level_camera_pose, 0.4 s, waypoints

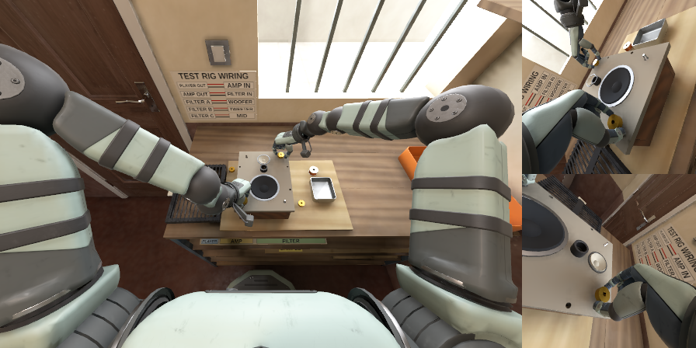R 79 511 448, 0 100 0, -89 0 45, 15, tips 13 22 104, 13 60 106, 6 38 52, -8 36 46. L -55 511 252, 0 100 -1, -39 -1 -92, 15, tips 13 -21 104, 12 -59 105, 5 -38 53, -8 -36 47. Base. Head 0 55. Camera 636, 0 82 57, 100 0 0
R520628362500600500411500545015t500500500i500500500m500500500r500500500 L486628313500600499461499408015t500500500i500500500m500500500r500500500 B500500500 E500500

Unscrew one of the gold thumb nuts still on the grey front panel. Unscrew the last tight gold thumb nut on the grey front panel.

R519628362500600501455499589015t500499500i500499500m500498508r500498507 L486628313499600499414499450015t500501500m500501508r500502507
